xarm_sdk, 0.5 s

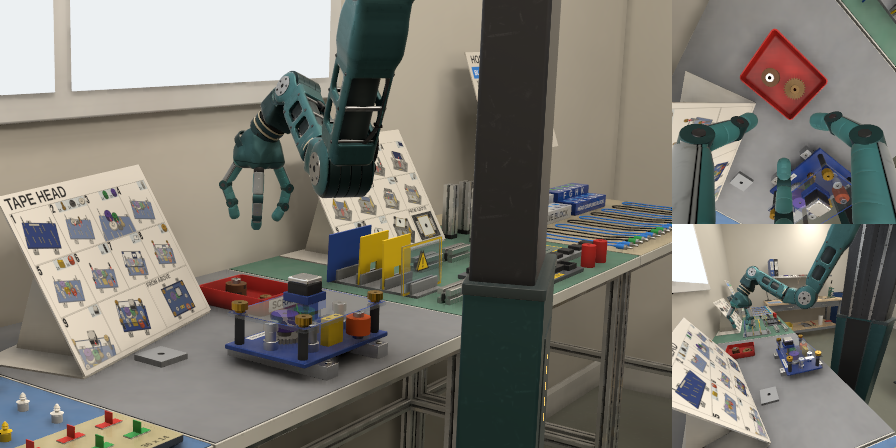R 379 -359 1033, 5 -5 -100, -98 18 -6, 70, tips 0 -44 152, 37 21 152, -37 22 153. Base. Camera -253 1548 1401, 24 -95 -19, -97 -25 3
arm.set_servo_cartesian([378.8, -359.2, 1033.1, -176.4, -2.4, -100.6])
arm.set_gripper_position(401)
arm.move_thumb(0.0, -43.5, 152.2)
arm.move_index(37.1, 21.4, 152.2)
arm.move_middle(-37.3, 21.5, 152.5)
base.move(0.0, 0.0, 0.0)

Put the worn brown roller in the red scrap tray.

arm.set_servo_cartesian([374.1, -354.8, 1039.6, -176.7, -2.1, -100.5])
arm.set_gripper_position(399)
arm.move_thumb(0.0, -43.6, 152.2)
arm.move_index(37.1, 21.8, 152.2)
arm.move_middle(-37.2, 21.8, 152.5)
